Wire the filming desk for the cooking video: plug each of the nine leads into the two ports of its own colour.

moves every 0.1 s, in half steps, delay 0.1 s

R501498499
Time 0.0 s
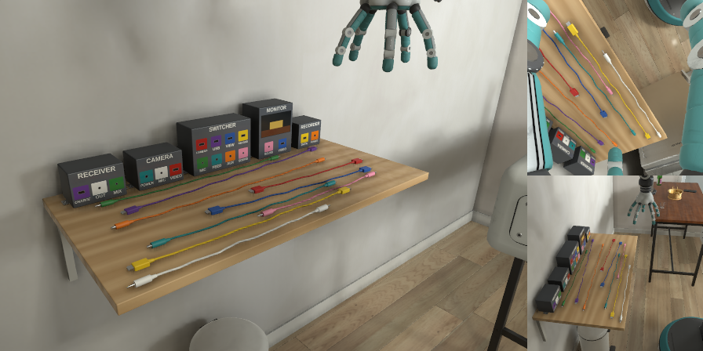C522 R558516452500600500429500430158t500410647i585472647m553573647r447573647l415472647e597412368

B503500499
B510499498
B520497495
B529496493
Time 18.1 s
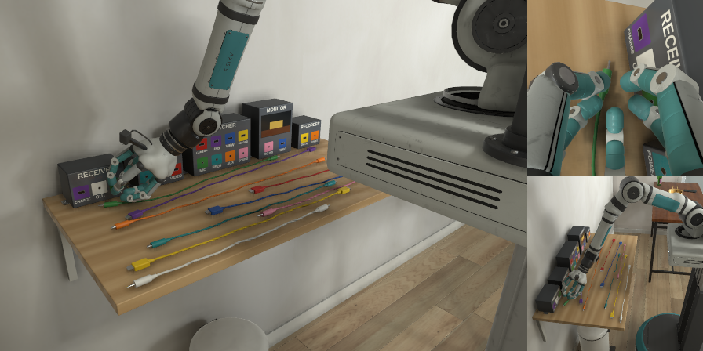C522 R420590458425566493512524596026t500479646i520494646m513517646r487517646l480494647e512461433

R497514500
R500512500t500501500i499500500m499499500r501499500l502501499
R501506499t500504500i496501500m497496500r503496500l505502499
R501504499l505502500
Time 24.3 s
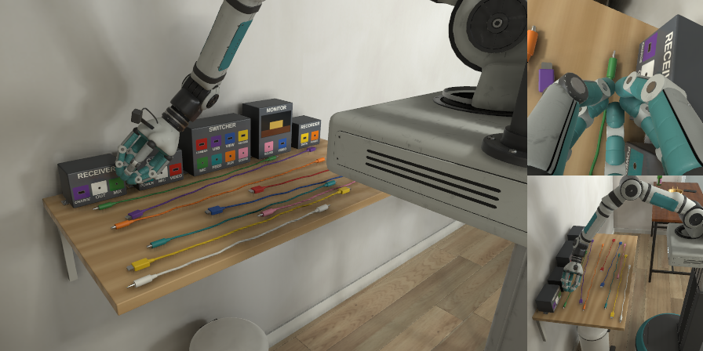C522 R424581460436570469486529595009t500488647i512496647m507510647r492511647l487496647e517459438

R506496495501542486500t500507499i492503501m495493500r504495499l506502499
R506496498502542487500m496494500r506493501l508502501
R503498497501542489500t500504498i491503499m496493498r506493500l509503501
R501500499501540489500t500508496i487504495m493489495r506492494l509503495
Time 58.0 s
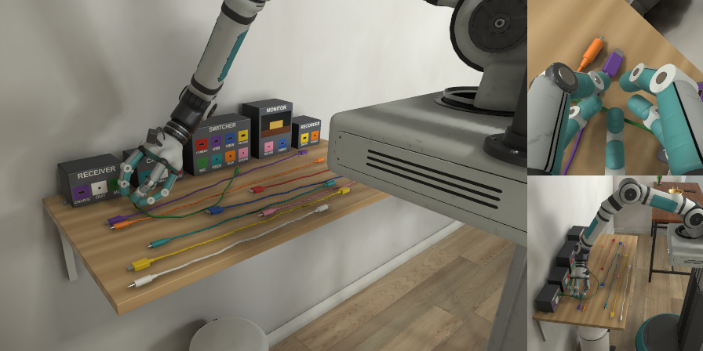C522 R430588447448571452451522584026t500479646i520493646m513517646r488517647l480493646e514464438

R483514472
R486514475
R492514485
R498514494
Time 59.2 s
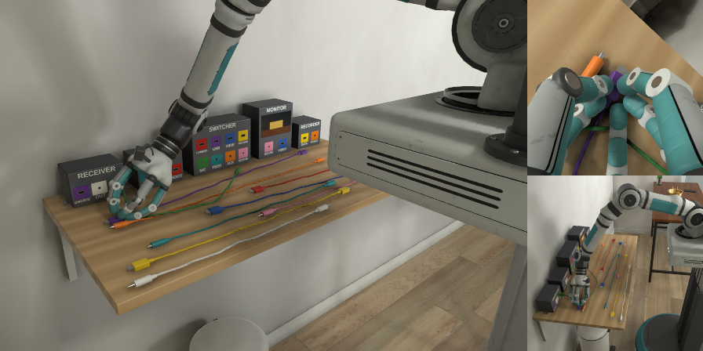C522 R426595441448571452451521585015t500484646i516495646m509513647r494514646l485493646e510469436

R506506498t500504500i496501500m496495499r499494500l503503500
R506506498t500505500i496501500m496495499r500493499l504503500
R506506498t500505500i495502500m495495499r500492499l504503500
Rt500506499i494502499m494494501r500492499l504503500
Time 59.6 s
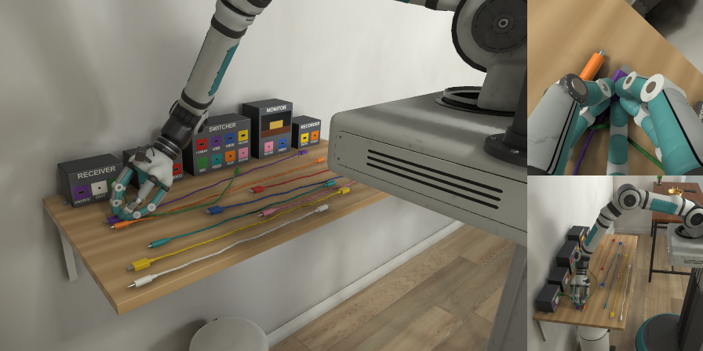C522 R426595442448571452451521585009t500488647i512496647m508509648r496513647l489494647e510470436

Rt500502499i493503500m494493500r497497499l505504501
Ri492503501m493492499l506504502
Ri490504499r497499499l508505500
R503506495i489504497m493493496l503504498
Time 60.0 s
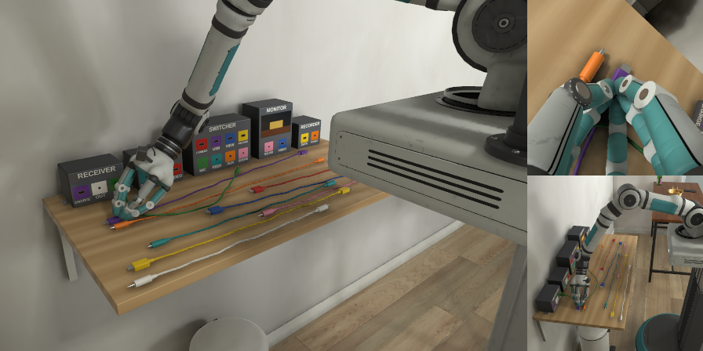C522 R427595442448571452451521585005t500489648i511496651m507507651r496510647l492495650e510470437

R502502496t500509495i485506491m490488492r503492495l512507492
R502496496l512506493
R502484496i485507491m490488493r504491495l514506493
R503472497t500510495i484508491m491488492r506489494l515506492
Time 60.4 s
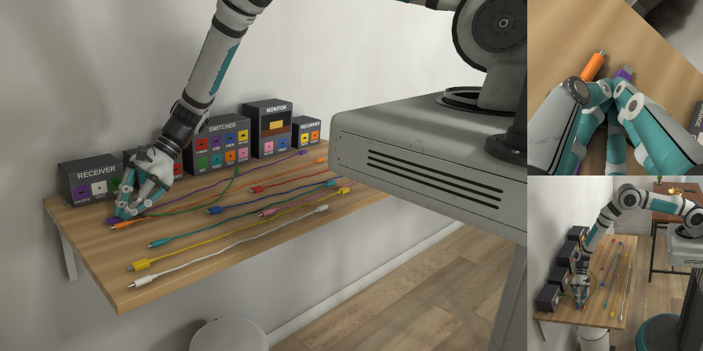C522 R426595442448571452451522584004t500488648i508495651m504505650r494511647l492496650e510469436

R504462499t500511495i483508491m491487492r507488493l516506491
R504462499t500511494i481508489m490486491r509488492l517506490
R503474500t500511494i480508488m489485490r509487491l519506489
Rt500512493i478508487m488483489r510486490l520506488
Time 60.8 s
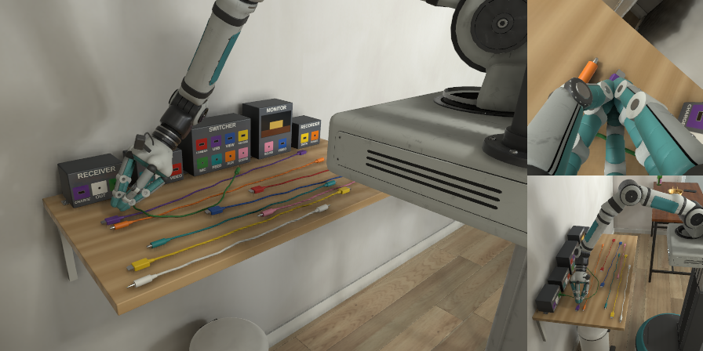C522 R426588441448571452451522584003t500490647i509496651m503505650r493510647l493498650e512464435

Rt500510494i482507489m491486491r508488492l517505490
Rt500504497i491505495m495493496r503495497l509503496
Rl508503496
R506498500t500500498i496503496m497498498r501498498l504502497
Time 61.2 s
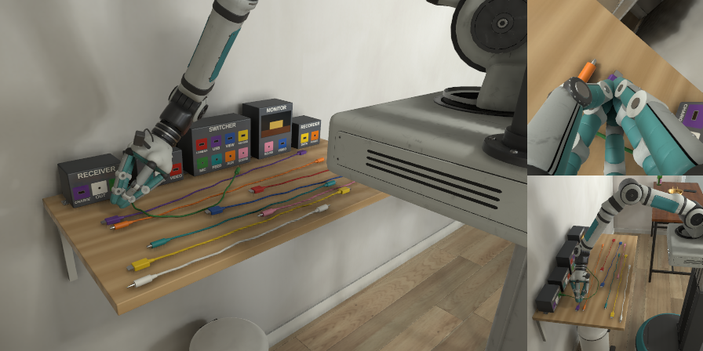C522 R426587441449571452451522584003t500489647i509496651m502504650r492510647l492498651e512463435

R505498503t500494499i506500497m503506499r497503499l494499497
R507498505501502501500t500490499i513498496m509514499r494506499l487497497
R508498506500504500500t500491500m508512497r495506500l488497497
R509496510500506500500i509498498r497504500
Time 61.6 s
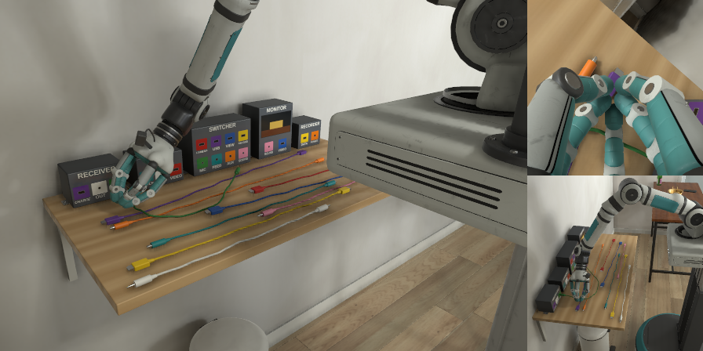C522 R427587442448571452452522585015t500482646i516495648m505510648r488514646l486497648e512463435

R511498512i504499499m504505499l496498499
R512498511500504500500r500501500
R511498509500504500500
R511498509500504500500i499500500m501500500
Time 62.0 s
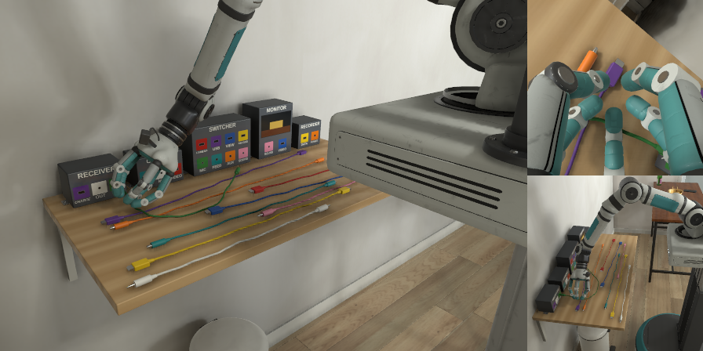C522 R429587445446571454455522587026t500478647i521494646m511517647r486517647l480494646e513462436

R511498509500504500500t500501500m501500500r501500500
R509498510500504500500
R508496509500504500500m501500500
R508498506
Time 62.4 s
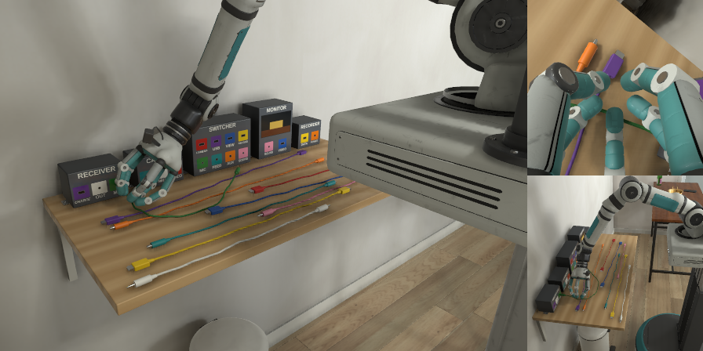C522 R430587447445571456458522588026t500479646i521494646m511517647r487517647l480494646e514462437

R505498503501502501500
hold
R503496500
hold
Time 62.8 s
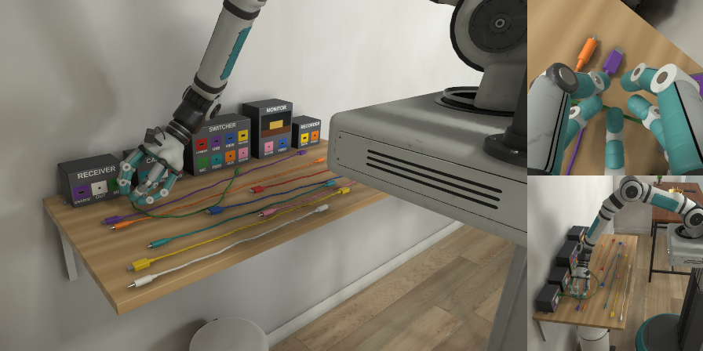C522 R431587448444571457459521589026t500479646i521494646m512517647r487517647l480494646e515461437

hold
R498500494
R491504487499500501500
R484508476
R480512472
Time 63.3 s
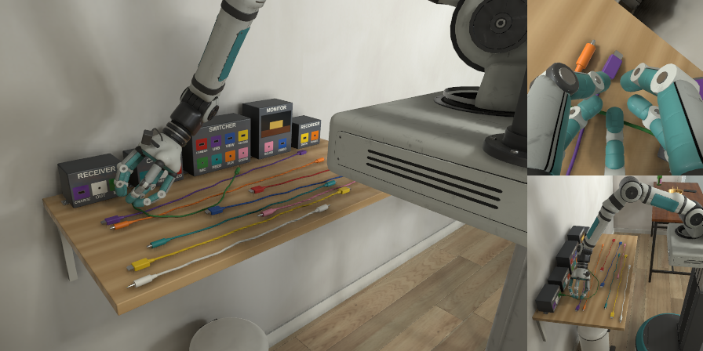C522 R429588446444570456459522588026t500479646i521494646m512517647r487517647l480494646e514462437

R479514473
R483514478
R491514487
R499514493499502499500
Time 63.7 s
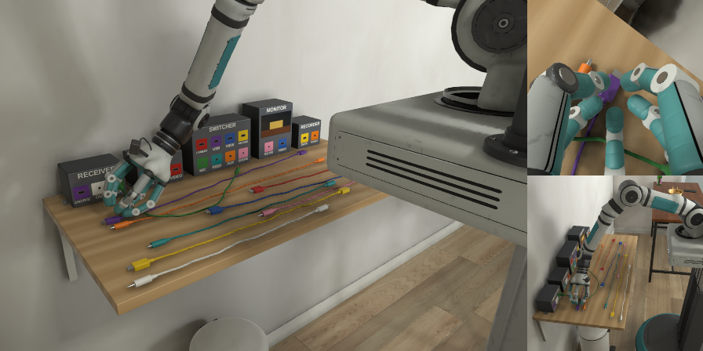C522 R424591440444570456458522588026t500479646i521494646m512517647r487517647l480494646e511465434

R501512499
R503506500t500501500i499500500m499498500r501499500l501500500
R504504502t500505500i496501500m497495500r503496500l505501500
R504506502
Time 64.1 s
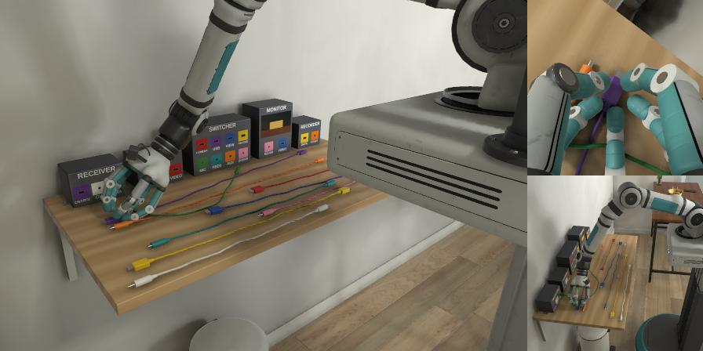C522 R424594440444571456459523589024t500480646i520494646m512516647r489516646l481494646e510467434

R506506500t500505500i496501500m497495499r502496500l504502500
R506504500t500505500i496501500m496495499r502496500l504502500
R506504500t500505500i496501500m497496500r501496501l503502501
R506504500t500505500i495501500m497496500r501496501l503502501
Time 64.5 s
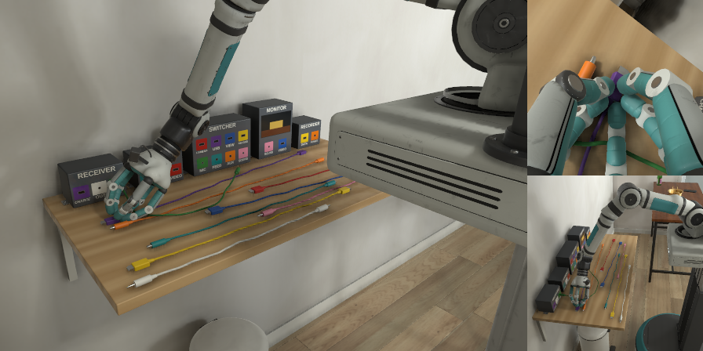C522 R425595441444571457459522589011t500486647i516495647m508511647r494512646l487494646e510468435

R506504500t500505500i495502500m496496500r501495500l503503500
R506506500t500506500i495502500m495495500r502494500l504503500
Rt500506499i494502499m495494501r502493501l504504499
Rt500507499i493502499m494493500r498498499l505505501
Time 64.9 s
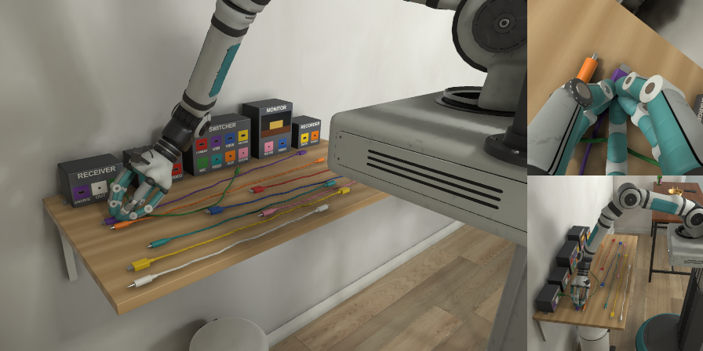C522 R425595441444571456459522589005t500490648i512496648m507508649r497510648l491494647e510468435

Rt500509499i491503501m493493498l507505501
Rt500509499i491504500m493493497l508506500
Rt500509498i489504497l503504498
R499506496m495495497r500496499l505505497
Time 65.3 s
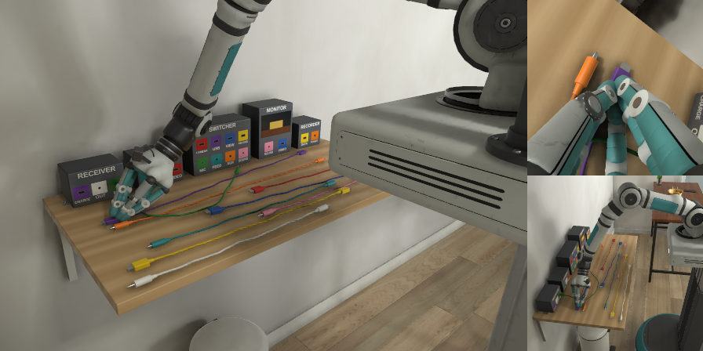C522 R426595441444570456459523589002t500493650i512496652m506507651r495510647l493495651e510468435

R499502496t500513493i482506491m490488492r505490495l513507493
R499496496i483506492m490488493l513507494
R500484497i482506491l513507493
R503474497t500513493i481506490m491487492r508489493l516508491
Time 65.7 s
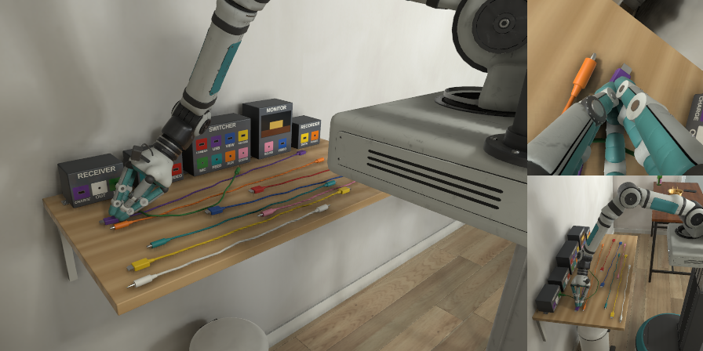C522 R425594441444571456459523589000t500494650i511497652m504506650r493509648l492495651e510467435

R503464497t500514493i480506490m490486491r509488492l518508490
R504460499i479506489m490484490r510488491l520507489
R503474500t500515492i477507488m489484490r511487490l522507488
R503490500t500517491i476507487m488483489r512486489l524508487
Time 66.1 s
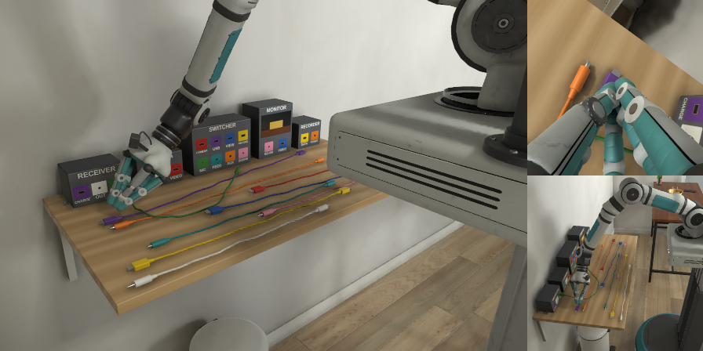C522 R425587441444571457459522589000t500495650i510497652m503505650r492508648l490497652e512462434

Rt500502497i492502497m499497499r503499499l508502497
Rl507502497
Rt500501497i493502497r502498499l507503497
Rt500503496i491503496m498495497r503496497
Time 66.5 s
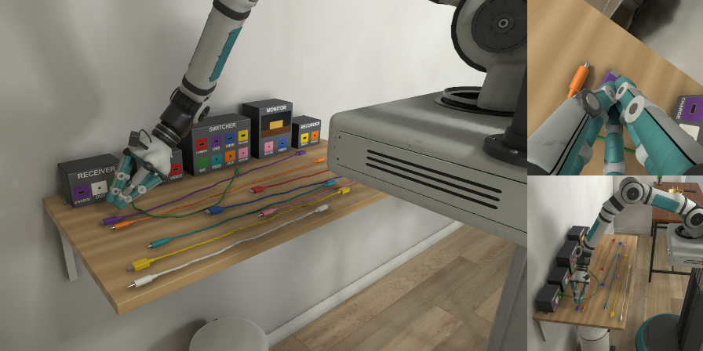C522 R425587441444571456459523589002t500493649i511497652m504506651r492509648l490497652e512462434

Rt500505496i489504495m497494496r504495496l509504495
Rt500506496i488504494m495492496r505494496l511505495
Rm495492496
Rt500504497i490504495m495493497r504494497l509504496
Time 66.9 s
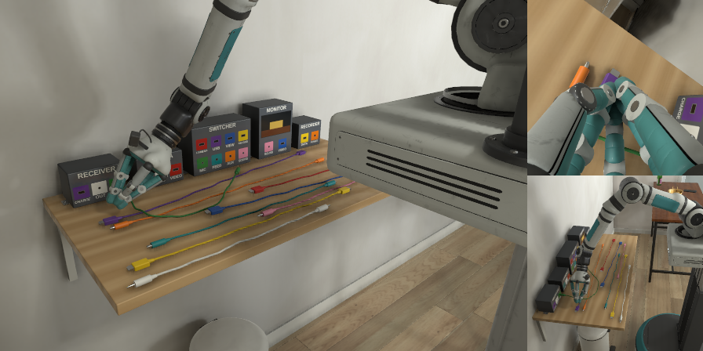C522 R425587441444571456459523589001t500493647i511497652m503506650r492510648l490498652e512462434

R504498502t500497499i497501497m500499499r500499498l501502498
R505498503t500488499i507498496m506508498r496505498l490498498
R508498506t500485499i514497497m510514499r494508499l487498496
R509498508i510498495m509511497l488498495
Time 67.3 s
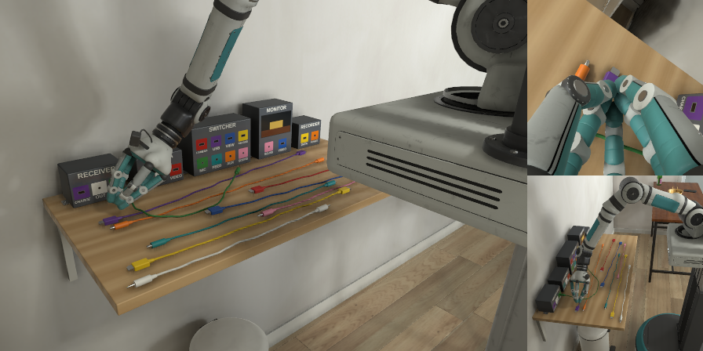C522 R426587442444571456459523589009t500487646i513496650m504507649r490512647l489497651e512462434

R511496509t500494500i507498498m506507498l491497497
R512496511t500499500i502499499r499502500l496498499
R512498511m501501500
R511498509i499500500r501500500l500499500
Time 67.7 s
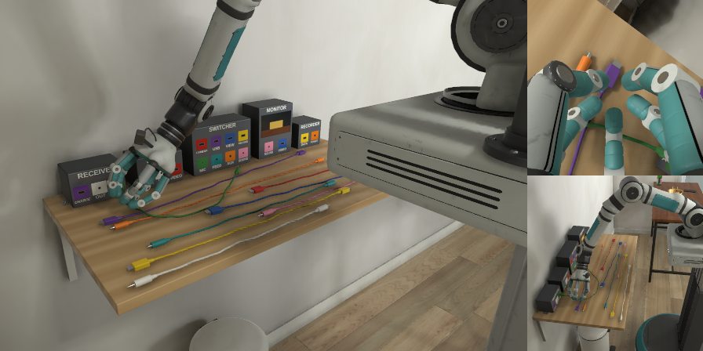C522 R427587444444571456459523589027t500478646i522494647m512516646r486517647l479495647e513461435

R511498509
R511498509t500501500l501499500
R511498509
R509498508i499500500r501500500
